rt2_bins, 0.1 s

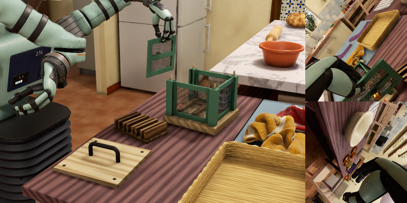R 474 -375 240, -49 -80 -34, 87 -48 -12, 33, tips 12 16 104, 18 62 105, 3 62 105. L 542 184 281, -2 0 -100, -98 17 2, 2, tips 13 -32 104, 18 -46 106, 4 -47 105. Base. Camera 1099 -942 564, -43 82 -37, 89 47 0

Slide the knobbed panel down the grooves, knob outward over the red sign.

0 128 128 128 128 128 128 151 128 128 128 128 128 128 128 128 128 136 141 136 127 128 131 255 128 128 128 128 128 128 128 128 128 128 128 128
